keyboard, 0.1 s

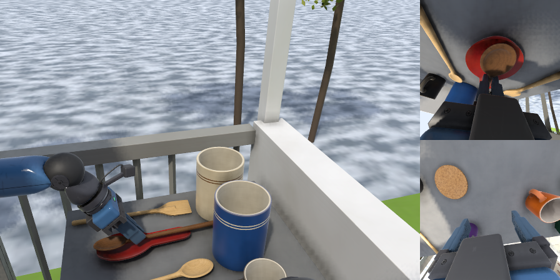R 71 443 129, 0 100 0, 27 0 -96, 94. L -151 549 550, 55 83 10, -36 12 93, 9. Base. Camera 585, 1 48 88, 100 -3 0

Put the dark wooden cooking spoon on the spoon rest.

L> f2 x9
